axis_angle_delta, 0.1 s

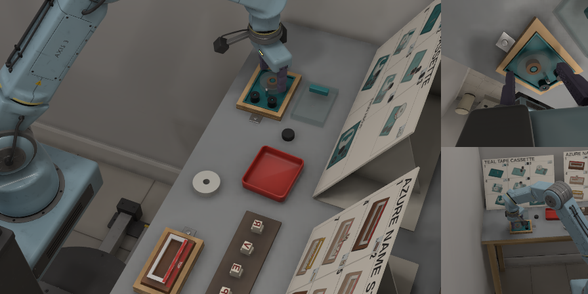R 454 -385 40, 1 0 -100, -64 -77 0, 63. Camera -553 -801 1146, 55 29 -78, 41 -91 -6

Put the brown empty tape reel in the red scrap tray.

position: -0.1 -0.2 -0.8
